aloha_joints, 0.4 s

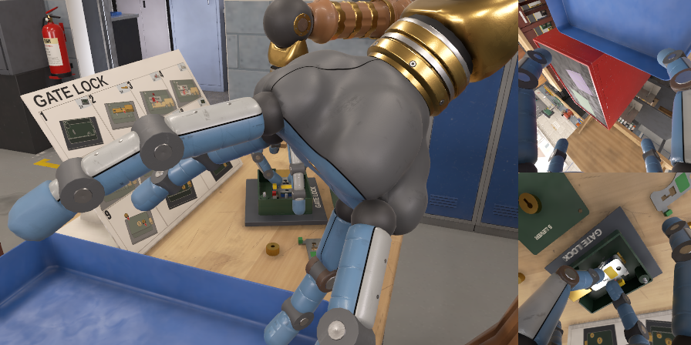R joints 41 19 -80 90 17 -93 25, 554 -60 912, 1 -2 -100, 97 24 1, 10, tips 0 -14 179, 116 0 177, 1 16 180, -128 0 172. L joints 14 -14 10 121 0 -57 15, 586 482 1090, 69 32 -64, -49 -45 -75, 195, tips 0 110 179, 110 0 179, 0 -110 179, -110 0 179. Torso joints 659. Base. Camera 517 700 1274, 10 -90 -42, -99 -10 -2
[0.237, -0.243, 0.175, 2.106, 0.005, -0.994, 0.253, 1.00, 0.000, 0.110, 0.179, 0.110, 0.000, 0.179, 0.000, -0.110, 0.179, -0.110, 0.000, 0.179, 0.717, 0.326, -1.400, 1.566, 0.299, -1.622, 0.441, 0.05, 0.000, -0.014, 0.179, 0.116, 0.000, 0.177, 0.001, 0.016, 0.180, -0.128, 0.000, 0.172, 0.659, 0.000, 0.000, 0.000]

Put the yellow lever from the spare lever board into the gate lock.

[0.237, -0.243, 0.175, 2.106, 0.005, -0.994, 0.253, 1.00, 0.000, 0.110, 0.179, 0.110, 0.000, 0.179, 0.000, -0.110, 0.179, -0.110, 0.000, 0.179, 0.723, 0.315, -1.404, 1.543, 0.285, -1.590, 0.436, 0.00, 0.000, -0.005, 0.174, 0.115, 0.000, 0.177, 0.000, 0.001, 0.171, -0.128, 0.000, 0.171, 0.659, 0.000, 0.000, 0.000]
